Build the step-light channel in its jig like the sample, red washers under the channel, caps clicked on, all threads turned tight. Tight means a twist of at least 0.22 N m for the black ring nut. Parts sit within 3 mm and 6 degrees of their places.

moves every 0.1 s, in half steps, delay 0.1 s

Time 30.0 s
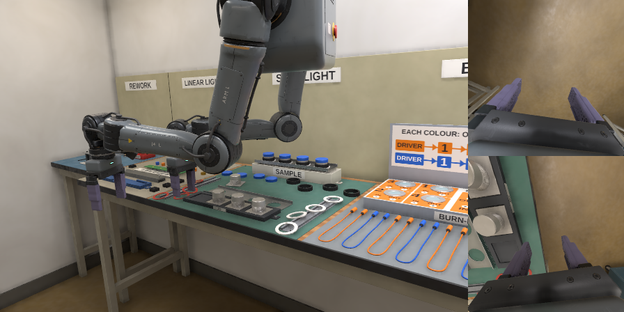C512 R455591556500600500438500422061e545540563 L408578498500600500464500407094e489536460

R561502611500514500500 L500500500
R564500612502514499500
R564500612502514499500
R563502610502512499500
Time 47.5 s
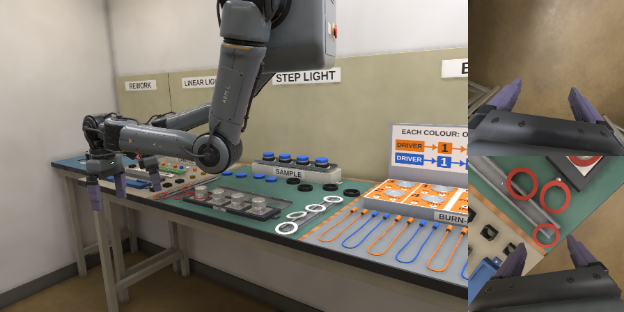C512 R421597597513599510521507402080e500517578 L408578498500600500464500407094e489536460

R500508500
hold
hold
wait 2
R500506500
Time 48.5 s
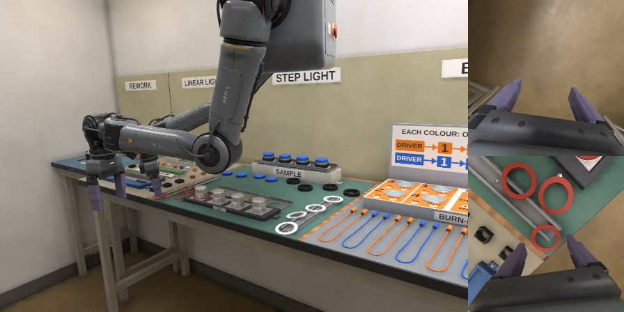C512 R421602598513599511520508402080e497515578 L408578498500600500464500407094e489536460

R503518501
R501508502
hold
hold
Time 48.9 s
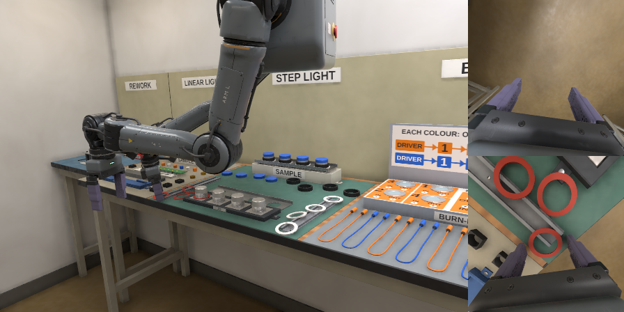C512 R422606598513599510521508402080e495513578 L408578498500600500464500407094e489536460

R501500502501500502479
R500502500
R500502500
hold
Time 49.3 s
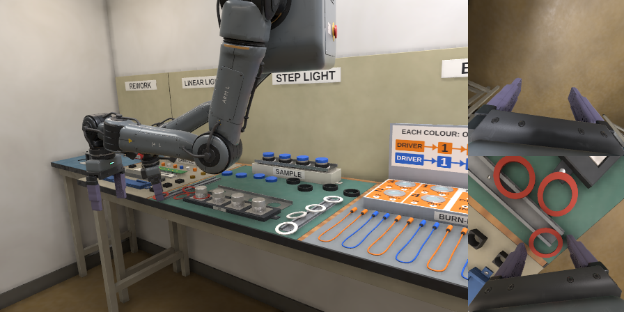C512 R422606598512599510521508403076e496513578 L408578498500600500464500407094e489536460

hold
hold
R502502499
hold
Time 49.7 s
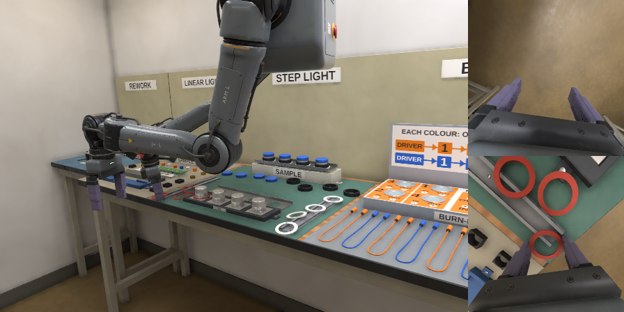C512 R421606598512599510521508402062e495513578 L408578498500600500464500407094e489536460

hold
R502492499
R504478498499502498500
R512458493498508501500
R522440486499514503500
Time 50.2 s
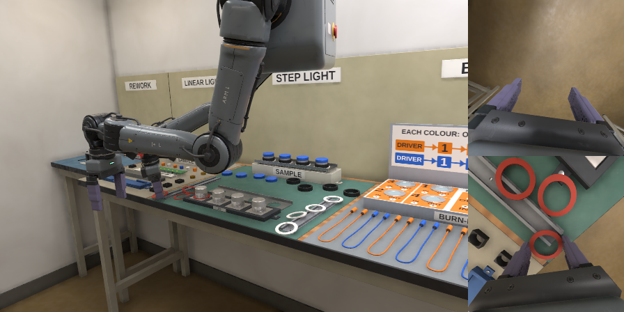C512 R422604598512599510520508402062e497515578 L408578498500600500464500407094e489536460

R552444475499524503500
R577454462497538503500
R597472453495548504500
R602488449496550506500
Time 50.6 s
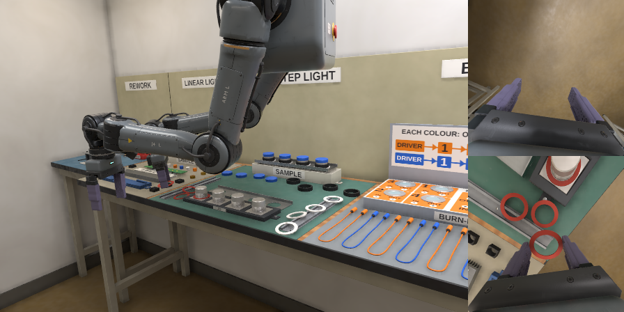C512 R432592593511599507501507400062e515529574 L408578498500600500464500407094e489536460

R602500449498552505500
R601502447498552505500
R599502448499552507500e614522466
R600502450499552507500
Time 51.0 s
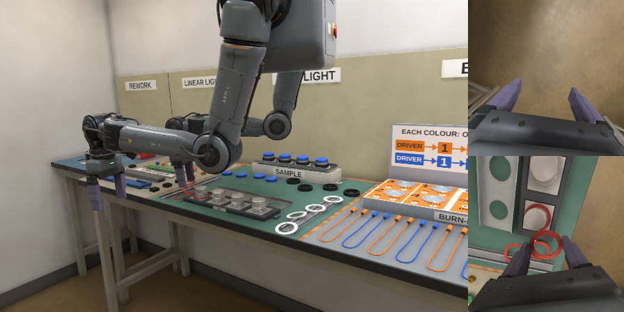C512 R454591581507600501463504407062e540539566 L408578498500600500464500407094e489536460

R596500454501548506500
R588500457501544506500
R564502468500534504500
R540502481501520502500
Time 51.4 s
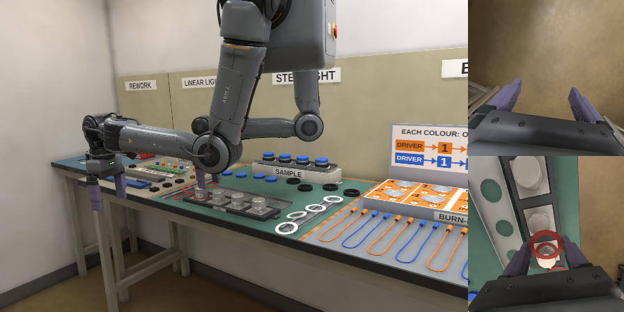C512 R475591571501600500431501427062e565540562 L408578498500600500464500407094e489536460

R516504491501510502500
R504508498
R502508499
R500504500
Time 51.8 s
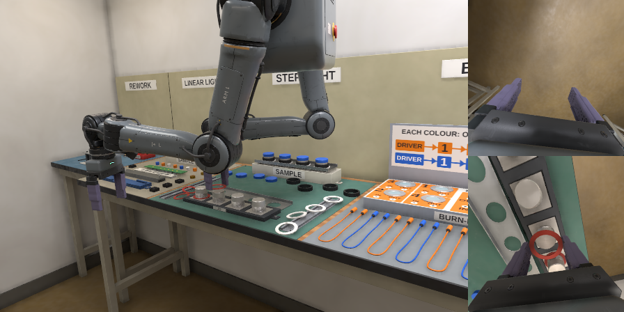C512 R481592568500600500424500435062e571539563 L408578498500600500464500407094e489536460

hold
hold
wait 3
R501506497
R502512495
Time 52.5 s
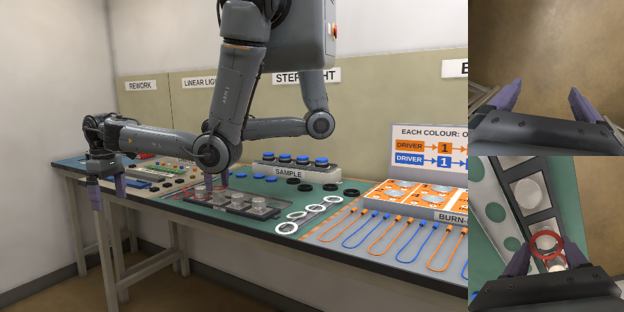C512 R481592568500600500425500434062e571539562 L408578498500600500464500407094e489536460

R503524497
R502534499
R502538499
R500536500
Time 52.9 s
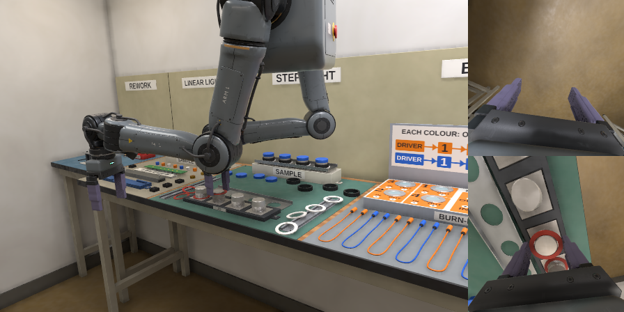C512 R481597567500600500425500434062e571539562 L408578498500600500464500407094e489536460

R500526500
R500514500500500500517
R500506500
hold
